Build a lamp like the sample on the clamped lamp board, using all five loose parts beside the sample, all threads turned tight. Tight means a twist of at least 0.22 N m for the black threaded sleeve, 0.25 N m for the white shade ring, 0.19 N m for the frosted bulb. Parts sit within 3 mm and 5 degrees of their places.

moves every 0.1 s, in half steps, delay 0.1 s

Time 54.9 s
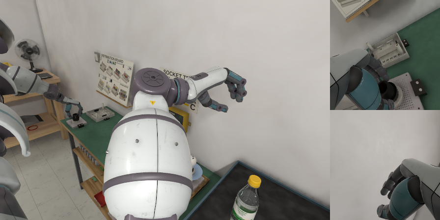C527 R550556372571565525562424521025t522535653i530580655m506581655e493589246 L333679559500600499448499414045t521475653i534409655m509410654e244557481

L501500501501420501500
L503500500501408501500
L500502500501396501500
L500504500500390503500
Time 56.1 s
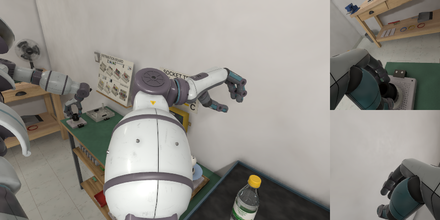C527 R550556372571566525562424521025t522535653i530580655m506581655e493589246 L333679560501600502600500494037t521472653i534415654m509414654e272579505

Li500505500m501500500
Lt500499500i499500500m500500499
Lt500491499i499502499m500503499
L503502500499512501500t501488499i499503499m500505499
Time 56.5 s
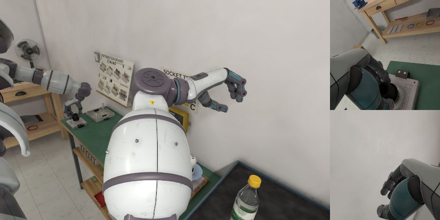C527 R550556371571565525562424521025t522535653i530580655m506581655e493588246 L332678559500600501600500504035t521473653i534419655m509417654e273579505

L500502500500550500500t500492499m500503499
L500502500500588500500t500492499i500505499m500504499
L499502499500608500500t500491498i499506498m500505498
L499502499500612500500t500489497i499507498m500506498
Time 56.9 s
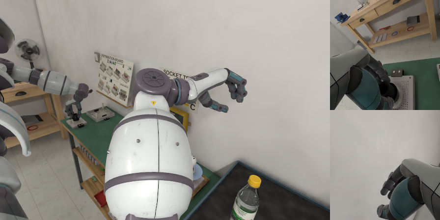C527 R550556372571566525562424521025t522535653i530580655m506581655e493588246 L333679559500600500598500480032t522470653i533417655m509418654e268577502

L500502500501612499500t500487497i499508498
L501500499501610499500t500485497m499507498e425456440
L500500497501610499500i499508498
L500500497500610497500
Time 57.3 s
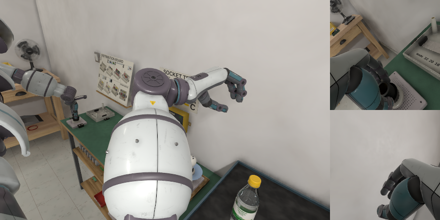C527 R550556372571565525562424521025t522535653i530580655m506581655e493588246 L333679560498600500544500410031t522469653i534418654m509419654e254569492

L500500497500602497500i499509498
L500500497500590497500e470468465
L500500497498578496500
L499500499498564496500
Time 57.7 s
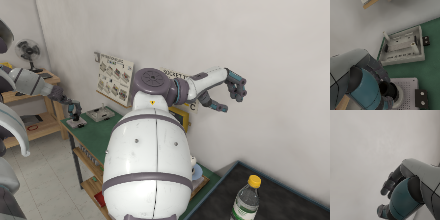C527 R550556372571565525562424521025t522535653i530580655m506581655e493589246 L333679560498600500471499404030t522468653i534417655m508418654e245561483

L499500499500554497500
L500500497500544497500
L500500497500536497500e516472512
L499500499499530499500
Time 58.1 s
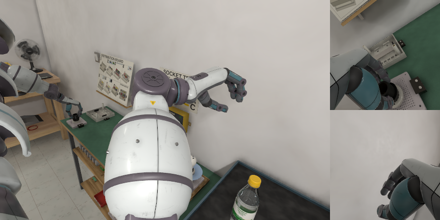C527 R550556372571565525562424521025t522535653i530580655m506581655e493589247 L333679559499600500435500424030t522468653i534418655m508418654e246554483

L500500500500524500500e509492508
L499500499500524500500
L499500499500526500500
L497500500500530500500
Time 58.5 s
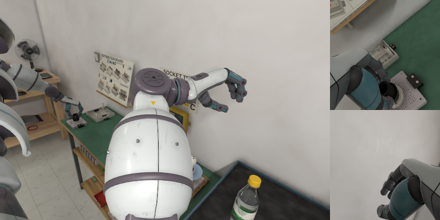C527 R550556372571565525562424521025t522535653i530580655m506581655e493589246 L333679559499600501421500439030t522468653i534418655m508418654e248552484

L499500499499536499500
L499502499497542500500
L499502499499552501500
L499502499499564501500t499486497m500508497
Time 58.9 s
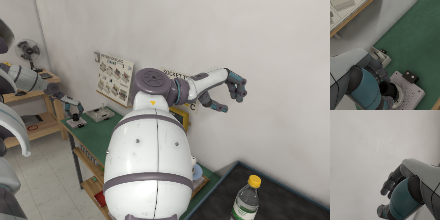C527 R550556372571565525562424521025t522535653i530580655m506581655e493588246 L333679559500600500408500461030t522468653i534418655m508418654e246560483

L500502500499578501500
L500502500499594501500
L499502499499606501500
L499502499499610501500
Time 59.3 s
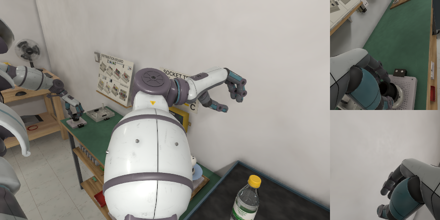C527 R550556372571565525562424521025t522535653i530580655m506581655e493589246 L333679559500600501400500507030t521468653i534418655m508418654e252568490

L500502500499610504500
L500502500499610504500
L500502500499610504500
L500504500500610506500
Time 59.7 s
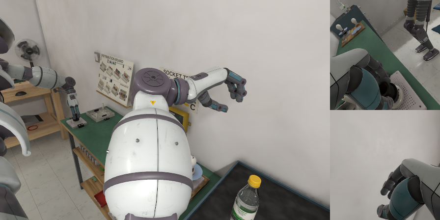C527 R550556372571565525562424521025t522535653i530580655m506581655e493589246 L333679559502600501445500583030t521469653i534419655m508419654e267576501

L500502500500610506500t500492498i499504499m500504499e561518531
L500502500500610506500t500499500i500499500m500499500
L500502500500590506500t499500500
L500502500502554504500t499500500i500499500
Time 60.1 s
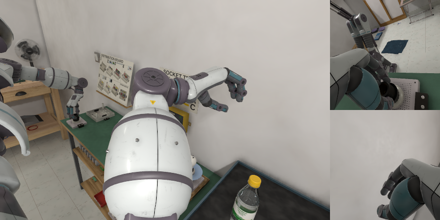C527 R550556372572565525562424521025t522535653i530580655m506581655e493588246 L333679559502600500523500597031t522470653i534418655m508419654e278580508

L500502500502524504500t499500500i500499500m500498500
L499502501503508503500t499501500i500498500
Lt499505499i500495500m500494500
Lt500506499i500493500m500493500
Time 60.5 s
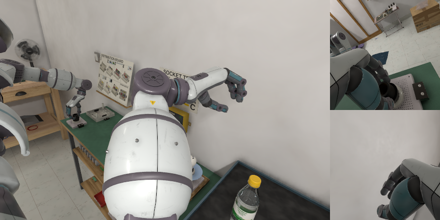C527 R550556372571565525562424521025t522535653i530580655m506581655e493588246 L333679559500600500547500588035t521471654i534417655m508417654e280581509

Lt500504500m501494500
Lt501500500
L500500500500476500500
L499500499500434500500
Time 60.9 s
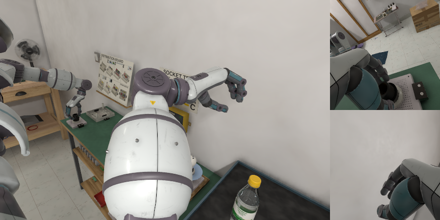C527 R550556372571565525562424521025t522535653i530580655m506581655e493588246 L333679559500600500547500588046t521476653i534410655m509410654e280581509

L497500500500402500500
L497500500499392499500
L499500501500390497500
L499498501501390496500
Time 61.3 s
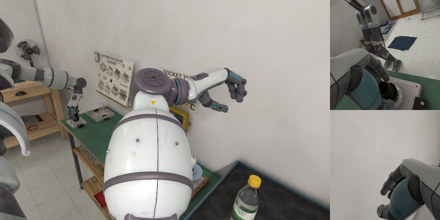C527 R550556372571565525562424521025t522535653i530580655m506581655e493588246 L333680559499600500487500599045t521475653i534410655m509410654e275580506

L500496500501390496500
L499498499501390496500e423458448
Re505510507 L499498499501392496500e421460441
L499498499501392496500
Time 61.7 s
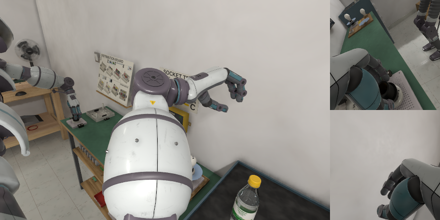C527 R550556372571565525562424521025t522535653i530580655m506581655e493588246 L333680559498600500419498559045t521475653i534410655m509410654e261573498

L501494501503398494500
L497502497501412496500
L499498499503424497500
L500498500503436497500
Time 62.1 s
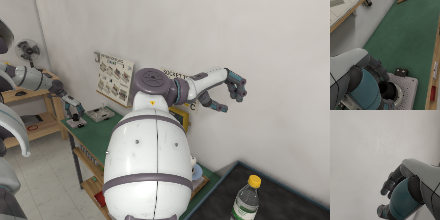C527 R550556371571565525562424521025t522535653i530580655m506581655e493589247 L333680559498600499400498490045t521475653i534410655m509410654e249565487

L501500499503448497500
L501500499503456497500
L501498499501464499500e506464500
L501498499503470500500e507474504
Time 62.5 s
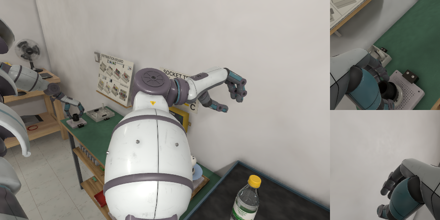C527 R550556372571565525562424521025t522535653i530580655m506581655e493589247 L333680559499600499413499451045t521475653i534410655m509410654e247557484

L503498500503476500500
L503500500501478499500
L500504497499478499500
L501500499500476500500e497498494
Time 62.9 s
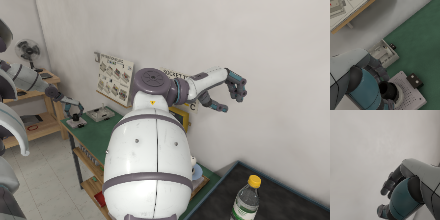C527 R550556371571566525562424521025t522535653i530580655m506581655e493588246 L333679559499600500424500435045t521475653i534410655m509410654e249551485

L500498500500472500500
L500498500500466500500
L500496503500458500500
L500502500500452500500
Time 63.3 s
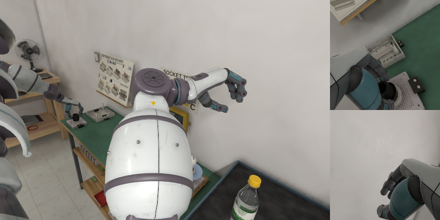C527 R550556372571565525562424521025t522535653i530580655m506581655e493589247 L333679559500600500440500420045t521475653i534410655m509410654e247554483

L501502501501438501500
L501500501501422501500
L501500501501408501500
L500502500501398501500
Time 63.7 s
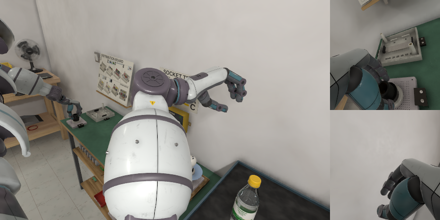C527 R550556372571565525562424521025t522535653i530580655m506581655e493589247 L333679559500600500481500402045t521475653i534410655m509410654e246560483

L501502499500394503500
L501504499497392503500
L501504499497392503500
L501502499497390503500t500499500i500501500
